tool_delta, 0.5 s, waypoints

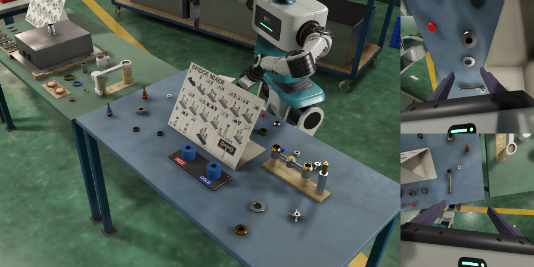R -50 829 1965, 0 100 0, -42 0 91, 128. L 158 1075 1673, -38 87 32, -62 1 -78, 80. Base. Camera 1168, 0 61 79, 100 0 0

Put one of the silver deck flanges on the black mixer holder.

R500500500 L493503546499471501500 B500500500
